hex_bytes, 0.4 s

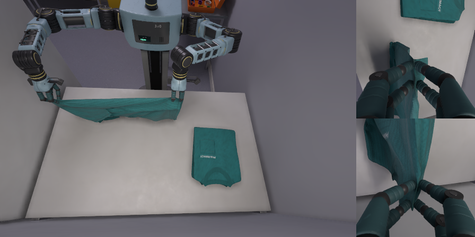R -540 774 447, 1 97 -25, 2 -25 -97, 1, tips 19 -6 130, 19 11 131, -19 2 130, -19 -15 129. L 57 702 443, -1 98 -22, -2 -22 -98, 0, tips 19 4 132, 19 -11 132, -19 -9 132, -19 7 132. Base. Camera 1056, 8 90 43, 100 -9 0

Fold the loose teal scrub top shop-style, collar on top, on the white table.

8048E55EB6EB7F37F7FFF8008008008008008008008008008008008008458A650B6A28167BFFFF800800800800800800800800800800800800800800800
